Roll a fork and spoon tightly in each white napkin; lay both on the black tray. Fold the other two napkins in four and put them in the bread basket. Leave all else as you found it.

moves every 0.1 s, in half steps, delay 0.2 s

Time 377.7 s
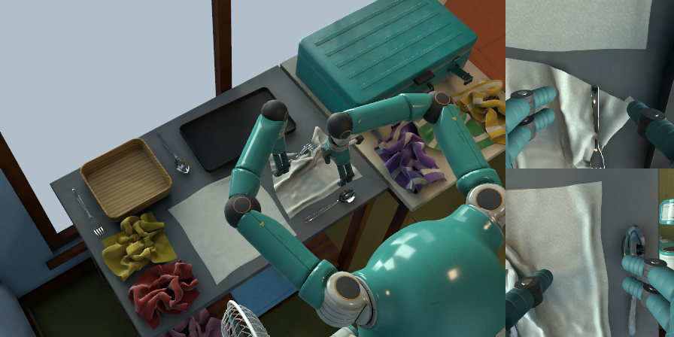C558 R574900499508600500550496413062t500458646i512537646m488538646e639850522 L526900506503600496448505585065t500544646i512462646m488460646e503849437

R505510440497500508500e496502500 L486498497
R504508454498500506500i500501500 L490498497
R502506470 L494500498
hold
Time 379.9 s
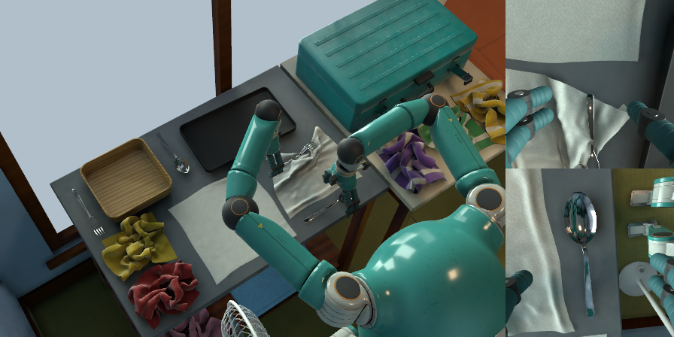C558 R575903480501600499551499414108t500437646i512563647m488563647e636851521 L522899505502600496448505585070t500544646i512457647m488457647e502849435

Rt500506500i500488500m500488500
Rt500507500i500488497m500488497
Rt500507500i500489493m500489493
Rt500508500i500488486m500488486
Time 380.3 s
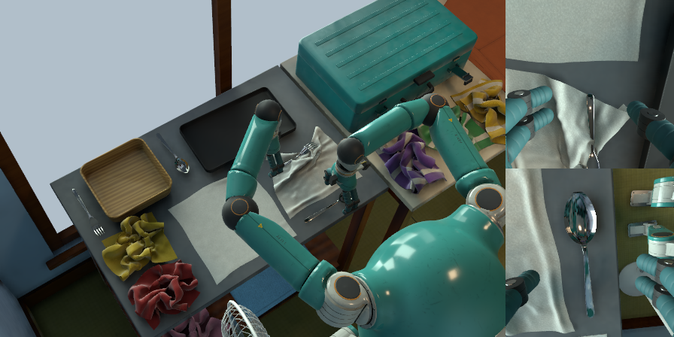C558 R575903480501600499551499414089t500444646i512550647m488550647e636851521 L522899505502600496448505585070t500544646i512457647m488457647e502849435

Rt500508497i500489486m500488486
Rt500509494i500489490m500489490
Rt500509491i500489496m500489496
Rt500511487i500490499m500490499
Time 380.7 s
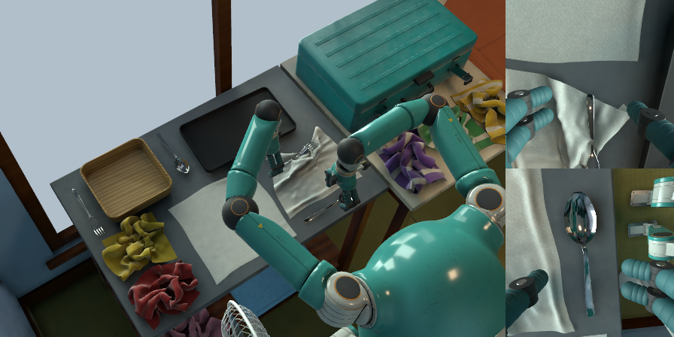C558 R575903480501600499551499414063t500453645i512534635m488534635e636851521 L522899505502600496448505585070t500544646i512457647m488457647e502849435

Rt500511489i500488500m500489500
Rt500509493i500495500m500495500
Rt500507497i500495500m500495500
Rt500506499
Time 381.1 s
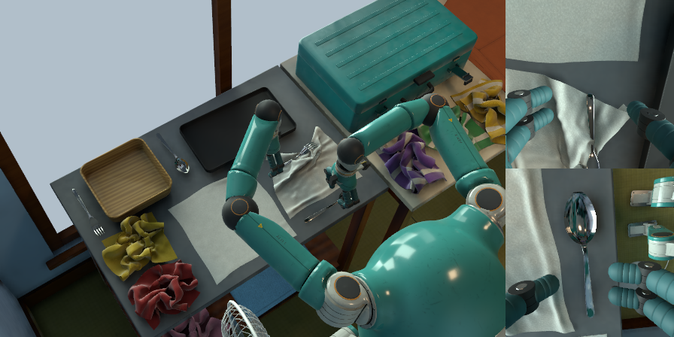C558 R575903480501600499551499414038t500467632i512522631m488522631e636851521 L522899505502600496448505585070t500544646i512457647m488457647e502849435

Rt500505500
Rt500508500
Ri500499500
Rt500506500
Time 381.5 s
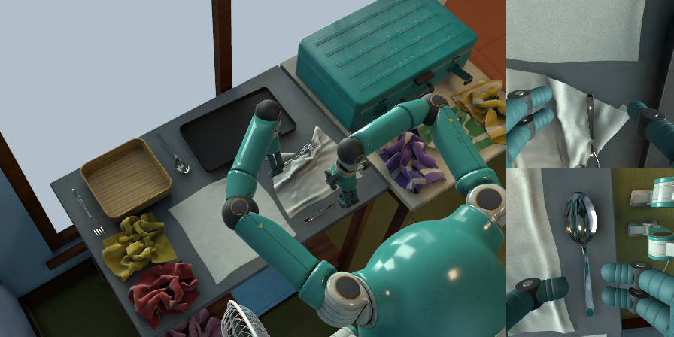C558 R575903480501600499551499414026t500474629i512517631m488517631e636851521 L522899505502600496448505585070t500544646i512457647m488457647e502849435

Rt500501499i500499499m500498499
Rt500503498i500496498m500496498
Rt500501499i500499499m500499499
Rt500504499i500497499m500497499
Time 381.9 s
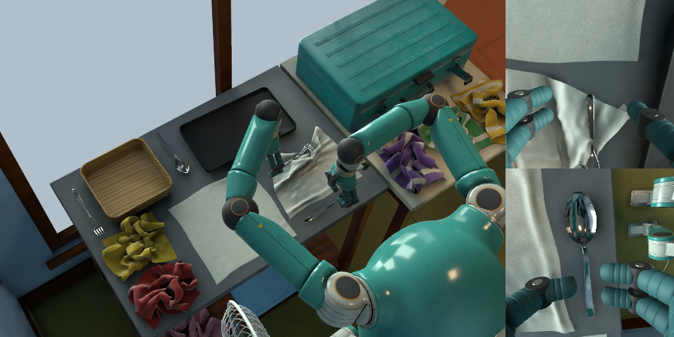C558 R575903480501600499551499414019t500481629i512517630m488517631e636851521 L522899505502600496448505585070t500544646i512457647m488457647e502849435

Rt500500501i500502501m500502501
Rt500500501
hold
R500506500
R498514500
R496524500
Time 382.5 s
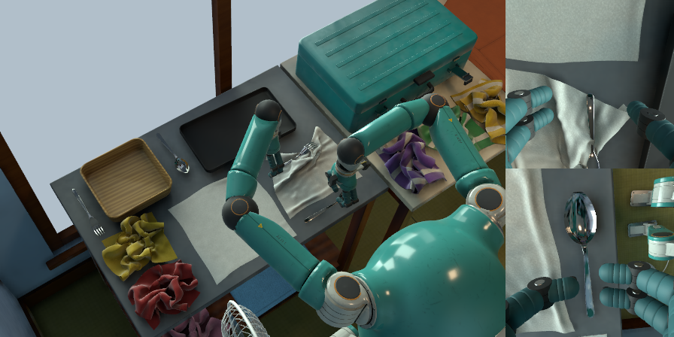C558 R575903480501600499551499414016t500483629i512516630m488516630e636851521 L522899505502600496448505585070t500544646i512457647m488457647e502849435

R494530500502498502500
R494534500
R494534500
R494530500
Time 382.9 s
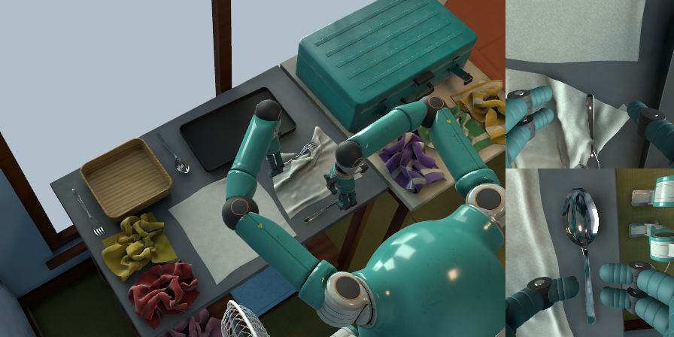C558 R574907480500600499551499414017t500483629i512516630m488516630e636854521 L522899505502600496448505585070t500544646i512457647m488457647e502849435

R496524500500498500500
R498514500
hold
hold
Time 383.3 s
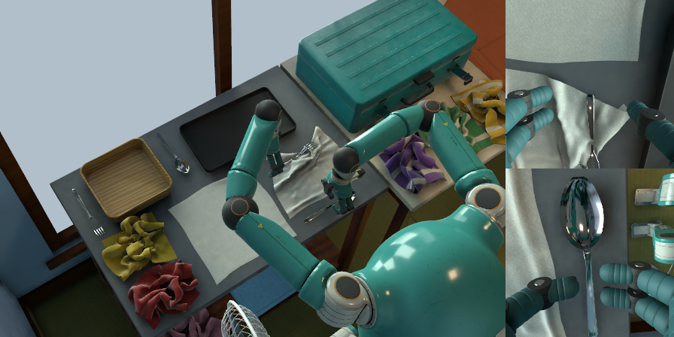C558 R573914480500600500552500414017t500483629i512516630m488516630e635858521 L522899505502600496448505585070t500544646i512457647m488457647e502849435

R500502500
R500508500
R500512500
R500514500
R500514500
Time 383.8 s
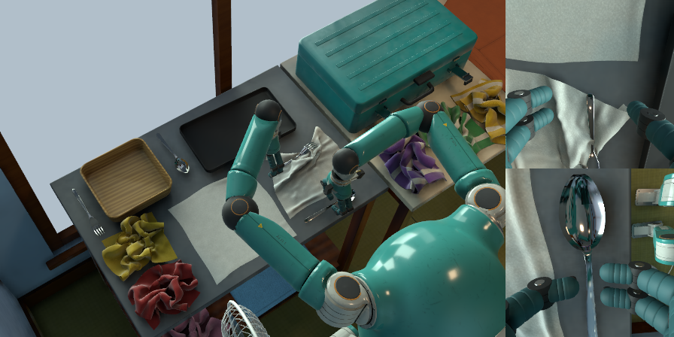C558 R573915480500600500552500415017t500483629i512516630m488516630e635859521 L522899505502600496448505585070t500544646i512457647m488457647e502849435

R500516500
R500514500502502500500
R500508500
R500504500500500500500
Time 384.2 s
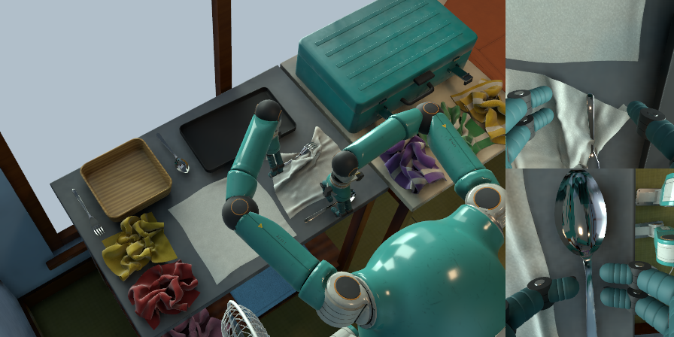C558 R573918480500600500552500415017t500483629i512516630m488516630e635860520 L522899505502600496448505585070t500544646i512457647m488457647e502849435

hold
R500500500
Rt500504500i500496500m500496500
Rt500505500
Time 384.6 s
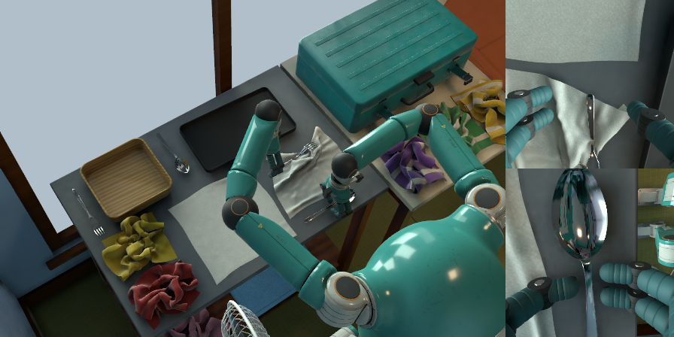C558 R573920480500600500552500414017t500483629i512516630m488516630e635861520 L522899505502600496448505585070t500544646i512457647m488457647e502849435

Ri500495500m500495500
Rt500504500i500495500m500495500
Ri500496500m500496500
Rt500503500i500495500m500495500
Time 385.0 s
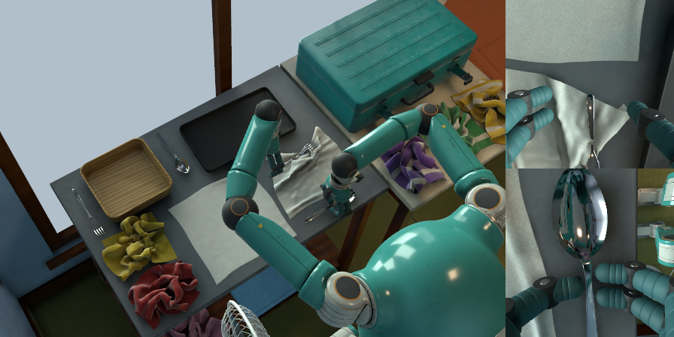C558 R573919480500600500552500414008t500487629i512512630m488512630e635861520 L522899505502600496448505585070t500544646i512457647m488457647e502849435

Rt500498500i500495500m500500501
Rt500498500i500495500m500501500
Rt500502499i500500499m500499499
Rt500506497i500499498m500496498
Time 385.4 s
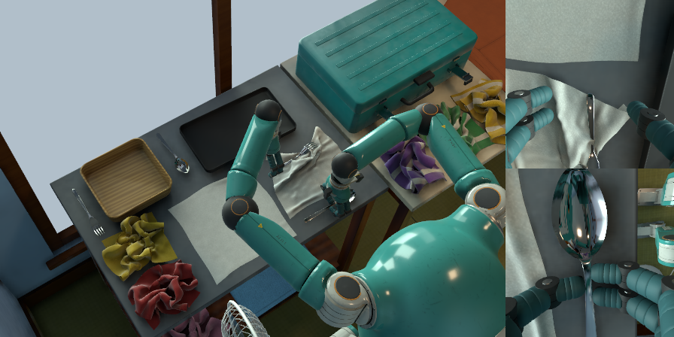C558 R573919480500600500552500414004t500487630i512508631m488509631e635861520 L522899505502600496448505585070t500544646i512457647m488457647e502849435

Rt500508495i500498497m500494497
Rt500506496
Ri500496498
Rt500503499i500496499
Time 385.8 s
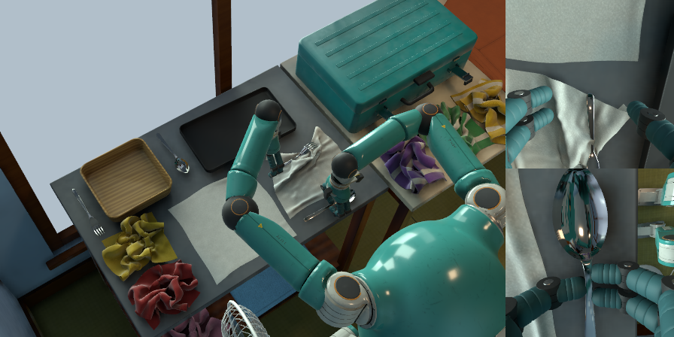C558 R573919480500600500552500414001t500490628i512508630m488508630e635861520 L522899505502600496448505585070t500544646i512457647m488457647e502849435

Rt500502500m500498499
Rm500498500
Rt500502500i500498500m500497500
Rt500503500i500498499
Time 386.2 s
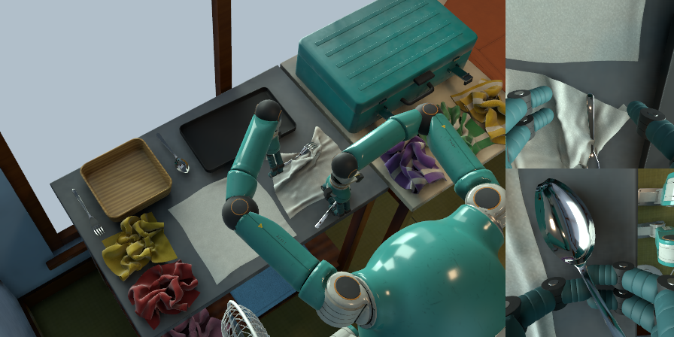C558 R573919480500600500552500414000t500494626i512504629m488505628e635861520 L522899505502600496448505585070t500544646i512457647m488457647e502849435

Ri500497499
Rt500503499m500497499
Rt500503499i500497499
R500492500i500497499
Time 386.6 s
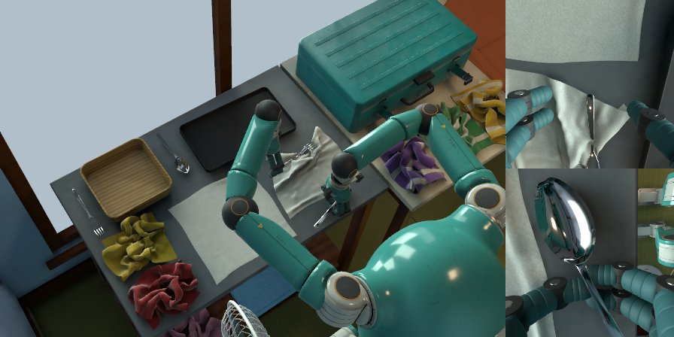C558 R573919480500600500552500414000t500495627i512504629m488504629e635861520 L522899505502600496448505585070t500544646i512457647m488457647e502849435

R500480500
R497468508i500496498m500497498
R493460515t500503498i500496498
R486468525m500496498
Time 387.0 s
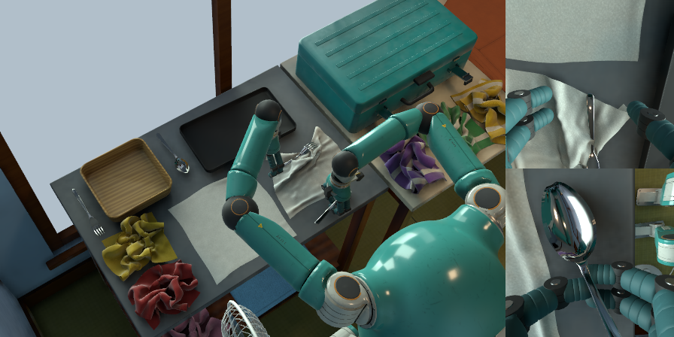C558 R573917480500600500552500414000t500495627i512503629m488503629e635860520 L522899505502600496448505585070t500544646i512457647m488457647e502849435

R483484533t500503499m500497499
R479496538t500501500i500499500m500498500
R477500540t500500501m500499500
R477500540
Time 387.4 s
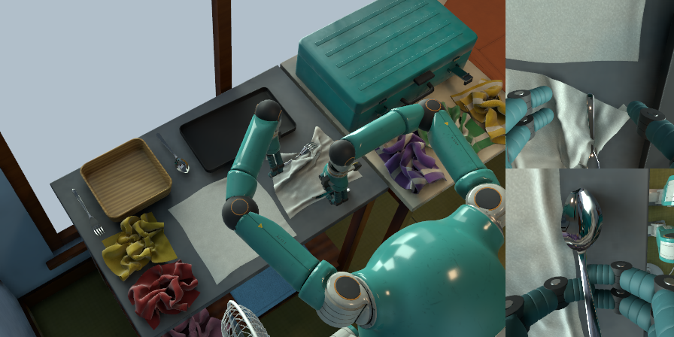C558 R570911486500600500552500414000t500495627i512503629m488503629e635857521 L522899505502600496448505585070t500544646i512457647m488457647e502849435

R475498542t500501500
R475500542
R477500542
R479504542
